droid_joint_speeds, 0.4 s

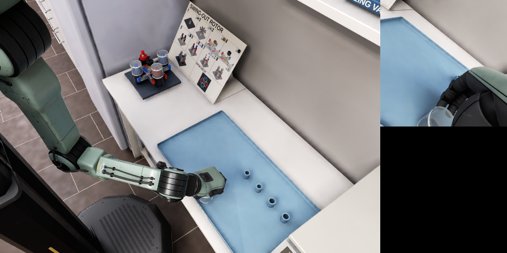R joints 58 -9 113 31 -81 -54, 373 -251 55, 2 0 -100, 100 -5 2, 43, tips 20 24 148, 31 87 149, 8 86 149, -13 49 76. Torso joints 684. Base. Camera 91 -565 949, 36 51 -79, 81 -59 -2

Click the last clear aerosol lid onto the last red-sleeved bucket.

[-0.28, -0.06, 0.29, -0.08, -0.12, 0.26, 0.76, 0.000, 0.001, 0.001, 0.000, -0.004, 0.001, 0.000, 0.000, 0.000, 0.000, 0.003, -0.011, 0.000, 0.000, 0.000, 0.000]
